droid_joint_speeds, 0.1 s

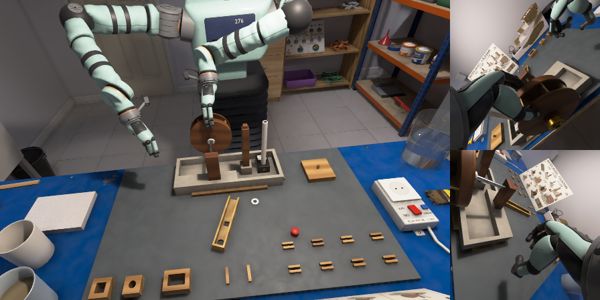R joints 96 83 -115 108 97 -20 12, 500 -300 150, 0 0 -100, 82 57 0, 21, tips 13 16 91, 14 62 91, 5 37 62. L joints 108 14 -93 104 88 -102 151, 408 -111 193, 7 0 -100, -100 1 -7, 45, tips 13 -11 104, 18 -69 105, 4 -69 105. Torso joints 252. Base. Camera 1095 -73 650, -75 1 -66, 7 99 -7

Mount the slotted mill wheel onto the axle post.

[-0.01, -0.01, 0.00, -0.01, 0.02, 0.00, -0.02, 0.74, 0.000, 0.000, 0.000, 0.000, 0.000, 0.000, 0.000, 0.000, 0.000, -0.03, 0.02, 0.01, -0.06, -0.03, 0.04, -0.09, 0.63, 0.000, 0.000, 0.000, 0.000, 0.000, 0.000, 0.000, 0.000, 0.000, 0.000, 0.000, 0.000, 0.00]
